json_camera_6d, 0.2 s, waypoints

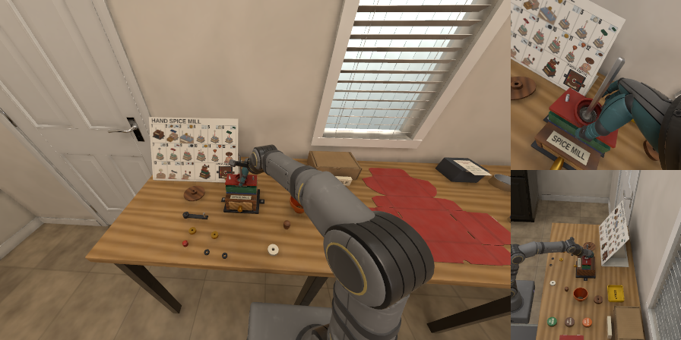R -51 27 657, -38 70 60, 5 -63 77, 44, tips 13 0 105, 13 78 105, 6 36 61. Base. Camera 571, 0 -78 -63
{"arm": {"position": [-0.051, 0.027, 0.657], "rotation": [-0.923, -0.324, -0.207, 0.048, -0.631, 0.774], "gripper": 0.044, "thumb": [0.013, 0.000, 0.105], "index": [0.013, 0.078, 0.105], "middle": [0.006, 0.036, 0.061]}, "base": [0.000, 0.000, 0.000]}

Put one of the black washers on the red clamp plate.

{"arm": {"position": [-0.018, 0.018, 0.606], "rotation": [-0.930, -0.364, -0.052, 0.200, -0.620, 0.759], "gripper": 0.044, "thumb": [0.013, 0.000, 0.105], "index": [0.012, 0.078, 0.105], "middle": [0.006, 0.037, 0.062]}, "base": [0.000, 0.000, 0.001]}
